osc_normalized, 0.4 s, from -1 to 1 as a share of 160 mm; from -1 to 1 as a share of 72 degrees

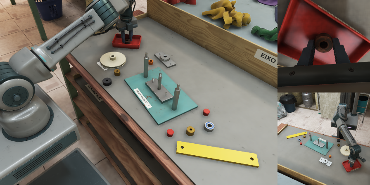R 714 221 35, 0 0 -100, 96 -28 0, 34. Base. Camera 15 -579 661, 50 51 -70, 71 -70 0

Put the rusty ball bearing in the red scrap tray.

[-0.005, -0.003, 0.000, 0.000, 0.000, 0.000, 0.11, 0.000, 0.000, 0.000]
